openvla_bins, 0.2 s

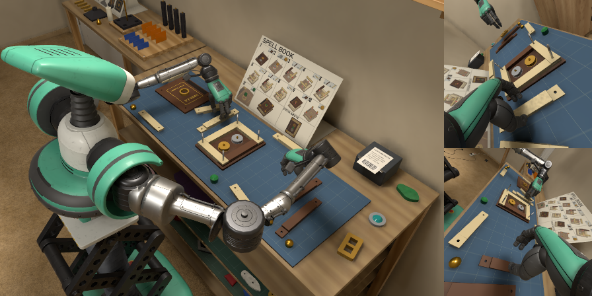R 225 93 1275, 0 71 70, -43 -64 64, 37, tips 15 21 124, 24 73 125, 6 73 125, -10 41 66, -22 39 59. L -14 -143 1625, 1 72 69, -64 -53 56, 36, tips 15 -21 124, 23 -72 125, 6 -73 125, -10 -41 66, -22 -39 59. Base. Camera 1081, 0 -72 -70

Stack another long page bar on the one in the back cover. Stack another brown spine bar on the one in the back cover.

141 157 109 130 103 104 97 128 128 128 128 128 128 128 128 128 128 128 128 128 128 128 127 128 129 128 128 129 97 128 128 128 128 128 128 128 128 128 128 128 128 128 128 128 128 128 128
